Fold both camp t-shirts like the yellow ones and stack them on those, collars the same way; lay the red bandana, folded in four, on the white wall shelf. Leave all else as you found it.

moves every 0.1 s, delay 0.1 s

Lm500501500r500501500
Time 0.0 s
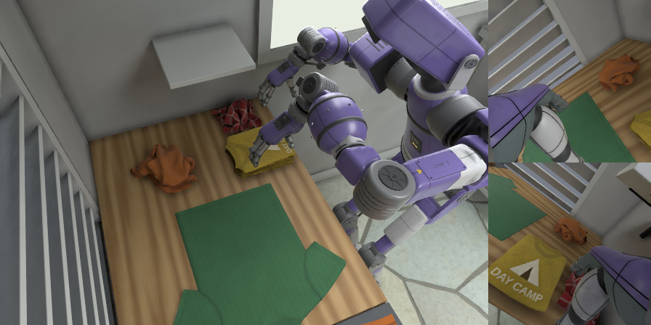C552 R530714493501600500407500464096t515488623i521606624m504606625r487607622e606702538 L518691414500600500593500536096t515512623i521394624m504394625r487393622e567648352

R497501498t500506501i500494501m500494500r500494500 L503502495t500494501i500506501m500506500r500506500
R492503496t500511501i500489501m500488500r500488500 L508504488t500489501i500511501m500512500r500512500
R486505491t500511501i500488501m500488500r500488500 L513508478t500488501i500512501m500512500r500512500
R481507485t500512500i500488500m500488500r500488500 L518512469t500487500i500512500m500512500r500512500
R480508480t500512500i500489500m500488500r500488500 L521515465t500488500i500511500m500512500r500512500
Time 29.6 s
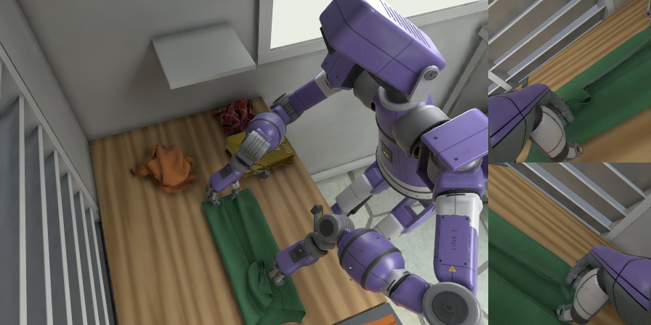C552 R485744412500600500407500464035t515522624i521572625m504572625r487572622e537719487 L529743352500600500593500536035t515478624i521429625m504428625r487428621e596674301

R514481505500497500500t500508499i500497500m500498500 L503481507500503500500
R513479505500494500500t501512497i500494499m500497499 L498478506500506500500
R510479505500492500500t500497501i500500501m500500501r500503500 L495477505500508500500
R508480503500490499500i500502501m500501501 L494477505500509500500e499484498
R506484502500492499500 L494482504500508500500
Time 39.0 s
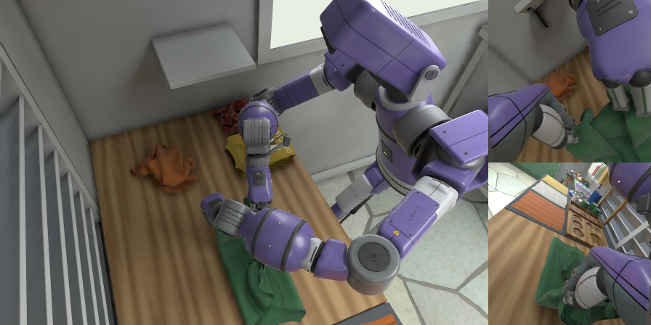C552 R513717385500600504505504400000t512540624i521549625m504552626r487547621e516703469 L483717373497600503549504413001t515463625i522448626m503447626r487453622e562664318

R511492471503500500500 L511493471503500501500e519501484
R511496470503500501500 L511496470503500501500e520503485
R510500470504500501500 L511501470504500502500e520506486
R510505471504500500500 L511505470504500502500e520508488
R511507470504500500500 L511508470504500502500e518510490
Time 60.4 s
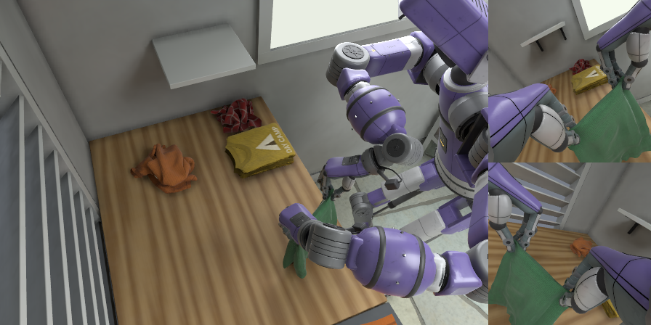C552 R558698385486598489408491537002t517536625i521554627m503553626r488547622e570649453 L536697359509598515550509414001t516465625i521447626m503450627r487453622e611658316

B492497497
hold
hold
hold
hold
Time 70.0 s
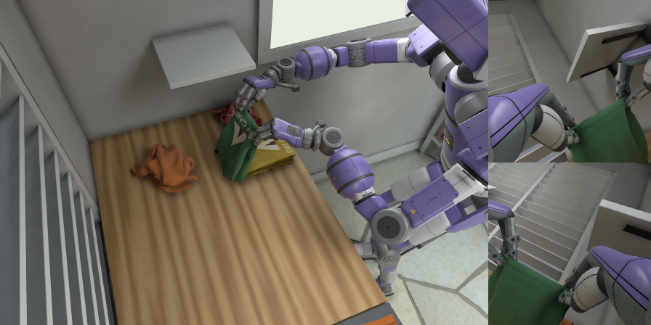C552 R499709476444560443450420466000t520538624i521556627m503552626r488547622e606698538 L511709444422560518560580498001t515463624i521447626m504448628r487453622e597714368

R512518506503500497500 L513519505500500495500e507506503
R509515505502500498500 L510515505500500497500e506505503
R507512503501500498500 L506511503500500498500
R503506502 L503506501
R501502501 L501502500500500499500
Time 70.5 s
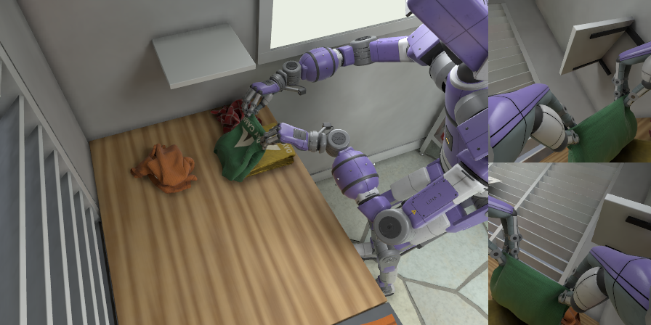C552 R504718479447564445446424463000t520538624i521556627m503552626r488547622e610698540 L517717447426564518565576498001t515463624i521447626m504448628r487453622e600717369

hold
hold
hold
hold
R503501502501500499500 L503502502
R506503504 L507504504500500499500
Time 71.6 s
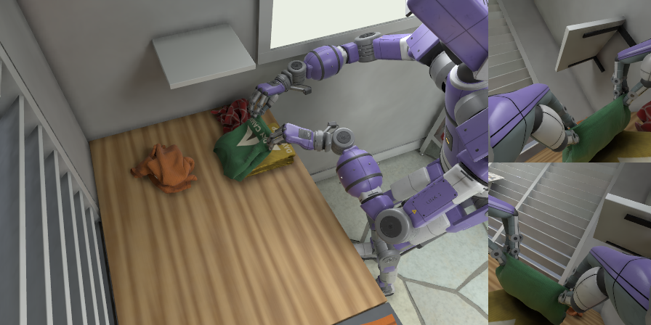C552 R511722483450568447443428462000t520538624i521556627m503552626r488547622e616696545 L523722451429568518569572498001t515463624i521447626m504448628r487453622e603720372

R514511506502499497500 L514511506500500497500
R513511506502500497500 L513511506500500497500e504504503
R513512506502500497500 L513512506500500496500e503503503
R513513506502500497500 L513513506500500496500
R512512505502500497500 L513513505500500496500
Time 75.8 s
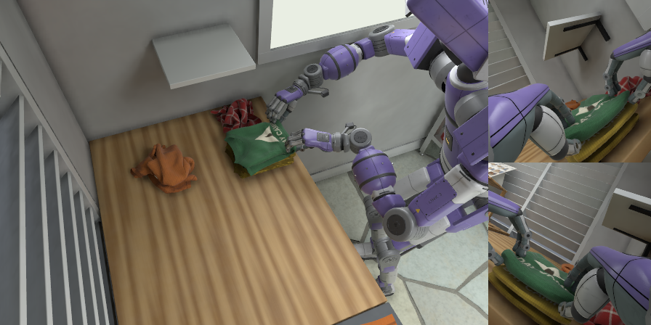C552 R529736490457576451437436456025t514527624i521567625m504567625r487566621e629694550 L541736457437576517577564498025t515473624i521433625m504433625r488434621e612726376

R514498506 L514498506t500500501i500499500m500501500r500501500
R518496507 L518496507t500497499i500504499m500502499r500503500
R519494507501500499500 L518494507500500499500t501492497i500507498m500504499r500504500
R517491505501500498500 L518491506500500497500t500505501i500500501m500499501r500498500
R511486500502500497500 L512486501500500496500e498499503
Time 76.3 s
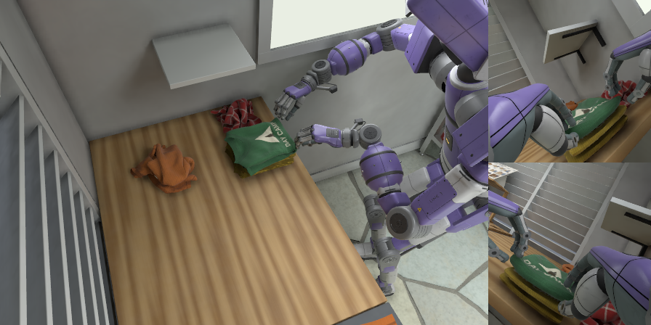C552 R538733493458577452436437456023t515528625i521566625m504566625r487566621e637688555 L551733461439577517578563498010t516462622i521438624m504436624r488437621e616728379

R506482496503500496500 L506482496500500495500
R503480493503500496500 L502480493500500495500
R503481491502500496500 L502481492500500496500
R503481490502500497500 L502481491500500496500
R502483491502499497500 L502483491500500496500
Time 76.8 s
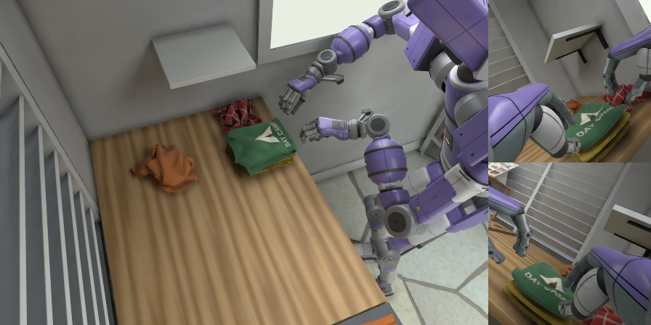C552 R541724490463582456432444453023t515528625i521566625m504566625r487566621e634676559 L553724458445581518582557498022t515472624i521434626m504434625r488434621e613727379

R501486492502499497500 L502486492500500497500
R501489494501500498500 L501489494
R501493498 L500494496499500499500
hold
hold
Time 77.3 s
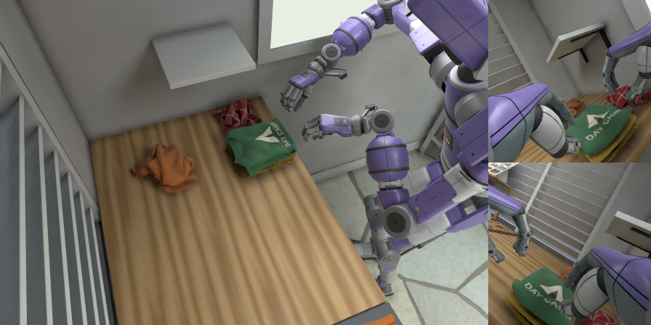C552 R541718487465584458430447452023t515528625i521566625m504566625r487566621e631666560 L554718455448584517585553497022t515472624i521434626m504434625r488434621e612726379

L500500500
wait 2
L498496493499497498500t500502500i500498500m500499500r500498500e494497501
L494491484498494495500
L489486474497491491500i500499500
L484485467496489489500
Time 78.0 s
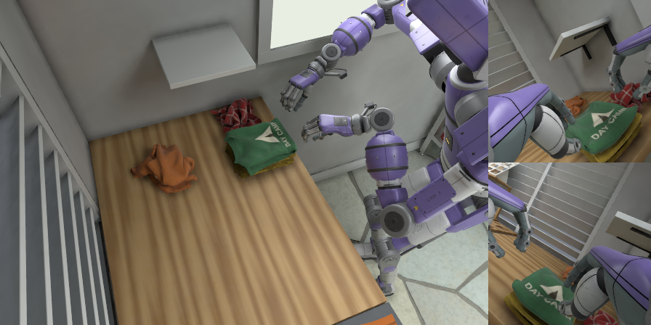C552 R541718487465584457430447452023t515528625i521566625m504566625r487566621e631666560 L553716451450586514587550500025t515473624i521433626m504433626r488432621e610725380

L480489463496489488500
L477494462496489488500e483489496
L474498463497490489500
L471499463498490490500
L471501466499491491500
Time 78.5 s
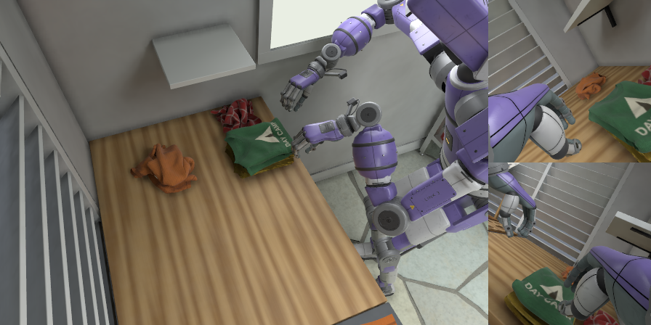C552 R541718487465584457430447452023t515528625i521566625m504566625r487566621e631666560 L541712429471596499594529517026t515473624i521433626m504433626r488432621e600719379

L471502468499492492500
L475502474499494494500
L482502482500496496500
L491501491500498498500
hold
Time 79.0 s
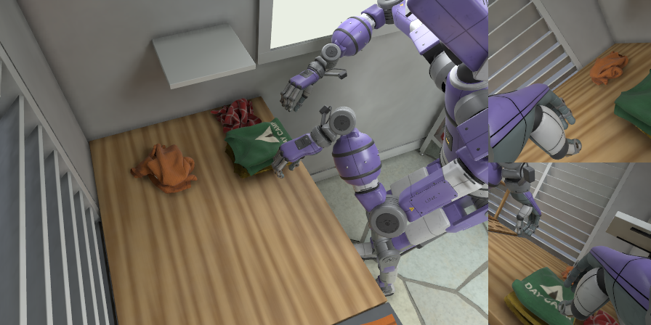C552 R541718487465584458430447452023t515528625i521566625m504566625r487566621e631666560 L528713415483599496594517528026t515473624i521433626m504433626r488432621e596715377

L500500500
hold
R500500499 L500500500
R500500496
R499498490499500503500
R497494481498500506500
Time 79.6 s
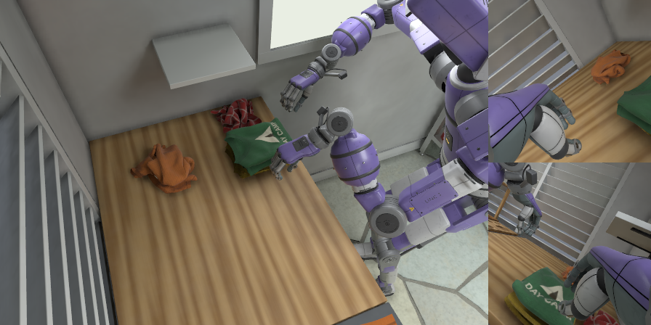C552 R541718486466584457430447452023t515528625i521566625m504566625r487566621e630666560 L528713415483599495594517528026t515473624i521433626m504433626r488432621e596715377

R497492473497500508500
R497489467496501511500e492523494
R498488466495503512500e494530492
R499487468495507511500e496535490
R500487475496510509500e500538488
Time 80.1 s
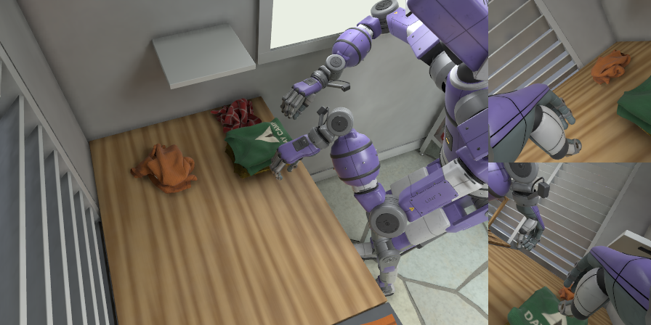C552 R539712470449573453440432458023t515528625i521566625m504566625r487566621e626679556 L528713415483598495594517528026t515473624i521433626m504433626r488432621e596715377

R502491484497512506500e506540486
R504495494499515504500e513540485
R506500502501516500500e518539483
R508505510503516497500e522535483
R511509515504515495500e524530484
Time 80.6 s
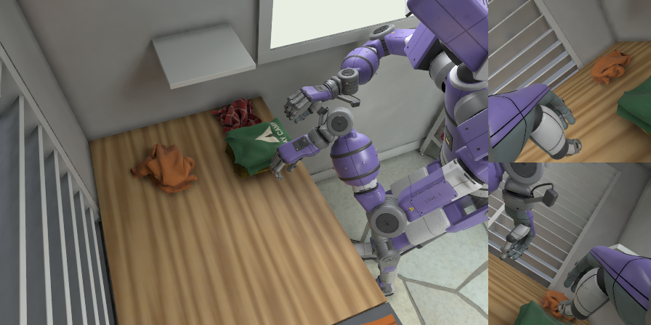C552 R541709466435569467436427476023t515528625i521566625m504566625r487566621e633700548 L528713415483598495594517528026t515473624i521433626m504433626r488432621e596715377

R513511517505513493500e524524486
R513511517505510493500e522518488
R511510514504507494500e518513490
R508508509503505496500e512508493
R503503504502502498500e504504496
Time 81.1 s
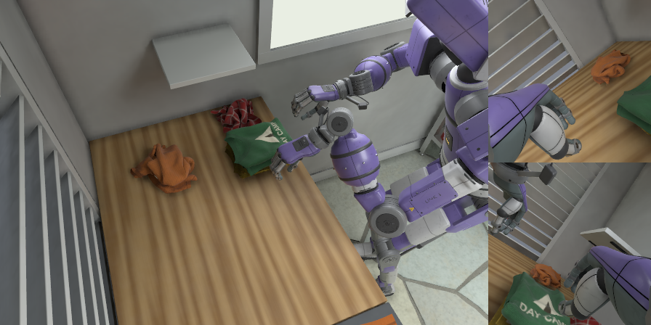C552 R547715475439577485424437484023t515528625i521566625m504566625r487566621e643708543 L528713415483599495594517528026t515473624i521433626m504433626r488432621e596716377

Re501501499
hold
hold
R500500500
B504500501
B514500504
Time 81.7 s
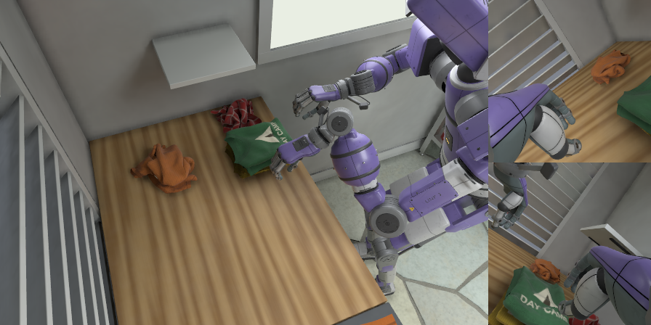C552 R548716476440579487423438484023t515528625i521566625m504566625r487566621e644709542 L528713415483598495594517528026t515473624i521433626m504433626r488432621e596715377

B528501508
B542501511
B552501513
B557501515
B558501516
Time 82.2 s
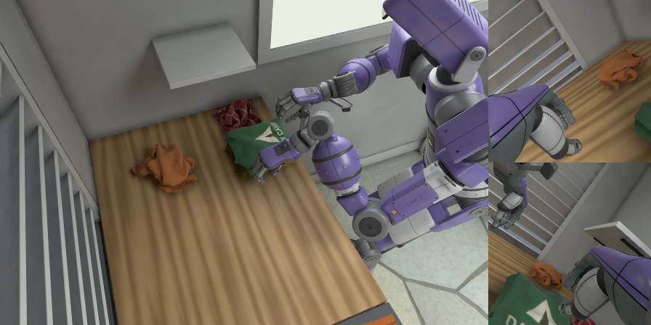C552 R530716471440579485423438481023t515528625i521566625m504566625r487566621e624709540 L512713410483598495594517531026t515473624i521433626m504433626r488432621e581715374

B556501515
B549501513
B538501510
B523501506
B509501503
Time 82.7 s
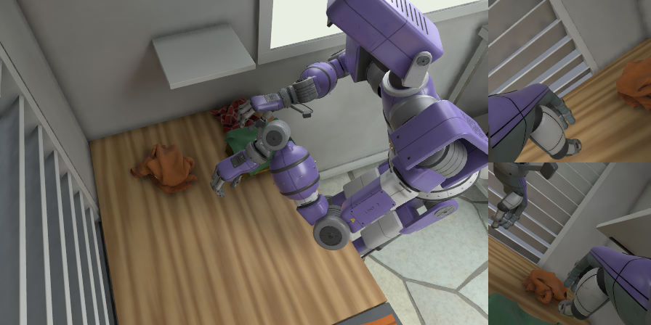C552 R498716462441579482424439477023t515528625i521566625m504566625r487566621e588709536 L483713400484599494592517536026t515473624i521433626m504433626r488432621e555715367

hold
hold
hold
hold
hold
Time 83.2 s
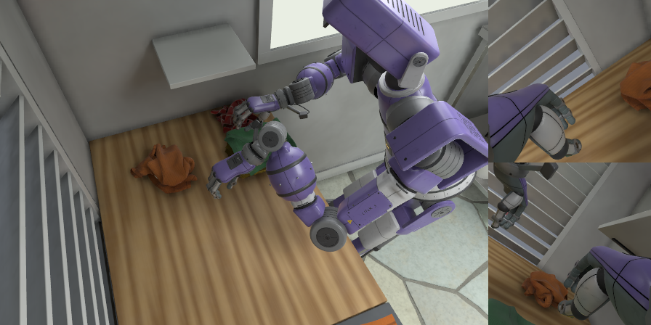C552 R498716462441579482425438477023t515528625i521566625m504566625r487566621e588709536 L484713399484598494592517536026t515473624i521433626m504433626r488432621e555715367

hold
L495503506500500499500
L488506513501499497500
L481510520502499496500
L476513524502498495500
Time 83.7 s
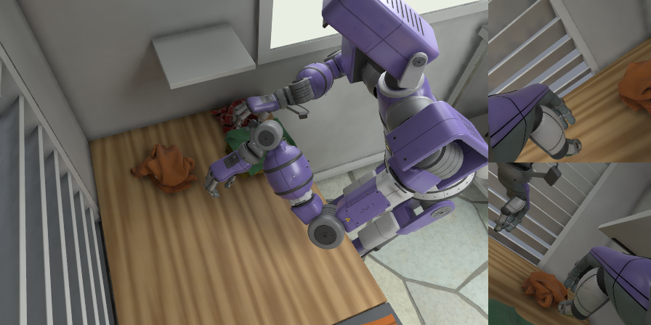C552 R498716461441579482425438477023t515528625i521566625m504566625r487566621e588709536 L480715403487599495592514537026t515473624i521433626m504433626r488432621e552714372

L475516525502498495500
L474518525502497495500
L475520524502497496500e485484516
L475522523502497497500e483480510
L477523520502496498500e484479510
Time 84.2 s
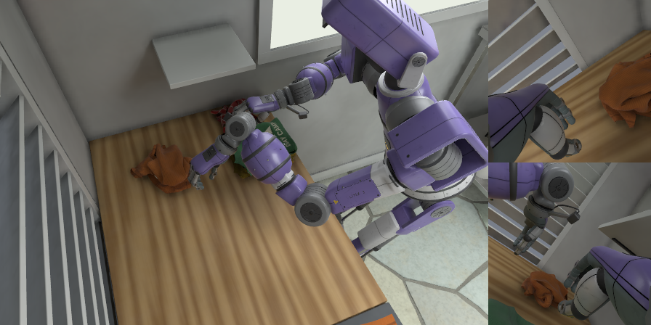C552 R498716462441579482425438477023t515528625i521566625m504566625r487566621e588709536 L467725416497600497591504542026t515473624i521433626m504433626r488432621e543706383

L477524519502495498500e484477513
L481521515502495499500e487480512
L487515509501496500500e491486508
L494508504501498500500
L498502501
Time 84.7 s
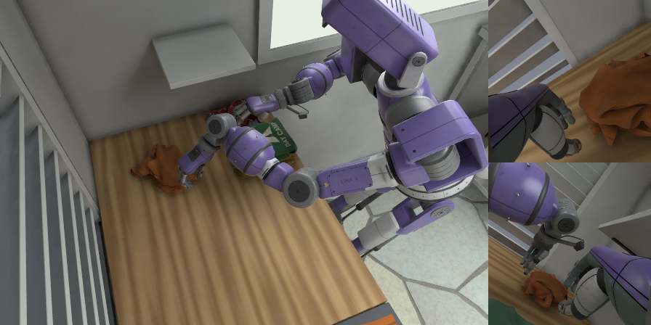C552 R498716461441579482425438477023t515528625i521566625m504566625r487566621e588709536 L458735424500600499587500549026t515473624i521433626m504433626r488432621e538697389

hold
hold
L498504501499501501500
L497507502499501502500e499498499
L495511503498502503500e498496498
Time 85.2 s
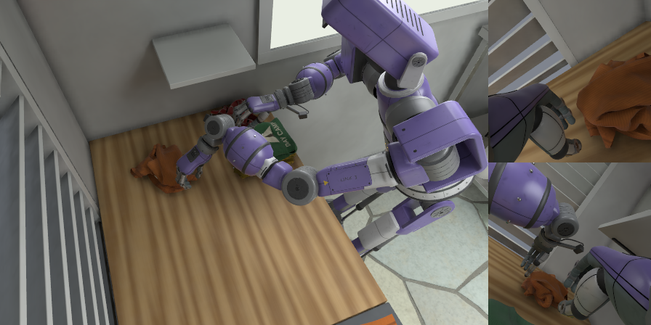C552 R498716461441579482425438477023t515528625i521566625m504566625r487566621e588709536 L457737425499600499588501548026t515473624i521433626m504433626r488432621e537697389

L494514503498502504500e498497498
L495517503499502503500e499498500
L497517503499501502500e498497501
L498517503e498496502
L499517503e499497503
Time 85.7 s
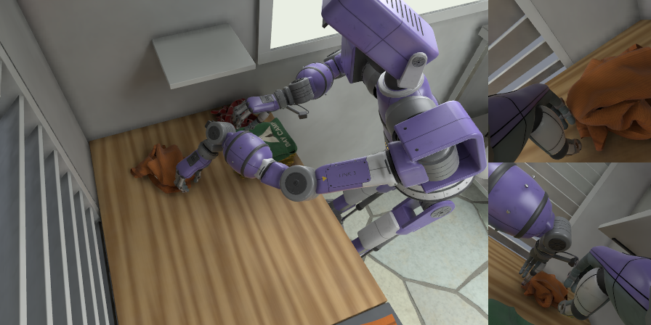C552 R498716461441579482425438477023t515528625i521566625m504566625r487566621e588709536 L454745426494600496589507546026t515473624i521433626m504433626r488432621e536695389

L499513502e499497503
L499509501e500498502
Le500499501
L500502501
hold
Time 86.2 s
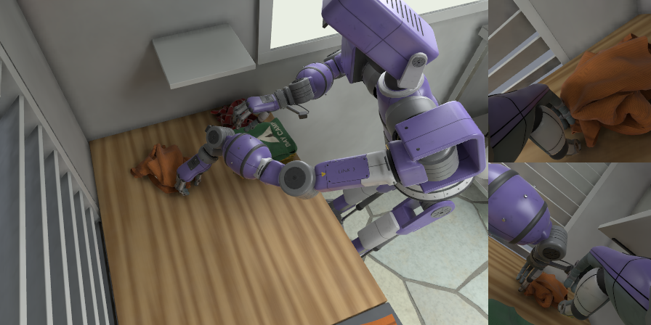C552 R498716461441579482425438477023t515528625i521566625m504566625r487566621e588709536 L454749427494600497589507546026t514473624i521433626m504433626r488432621e536693391

hold
L499502499t501497500i500503500m500503500r500502500
Lt501495500i500506500m500505500r500504500e499497499
L498502499m500506500r500504500
L497502498t501495500i500506500m500506500r500504500
L498502498t500496500i500506500m500506500r500504500e498496499
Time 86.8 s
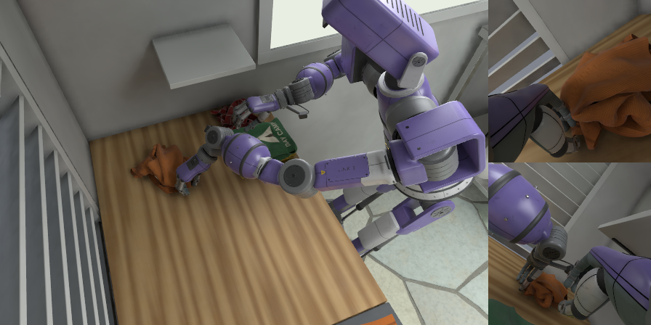C552 R498716461441579482425438477023t515528625i521566625m504566625r487566621e588709536 L453749427494600497589507546016t515470624i521439626m504439626r488436621e535692391

L498502498t500495500i500506500m500506500r500504500e497494498
L497502497t500495500i500506500m500506500r500504500e498495499
L497502498t500494500i500507500m500506500r500504500e499496501
L498502498t500494499i500507499m500506499r500504500e499496500
L498502499t500493499i500507498m500506499r500504500e499497500
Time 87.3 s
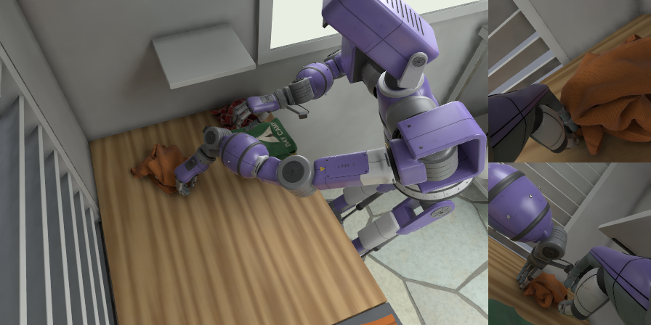C552 R498716461441579482425438477023t515528625i521566625m504566625r487566621e588709536 L452749426494600497589507546002t515465625i521447626m504448626r488442621e534690391

Lt501494500r500504500e499498500
Lt501494500r500504500
Lt501492499m500501500r500505500
Lt501491499r500505500
Lt501490499r500505500
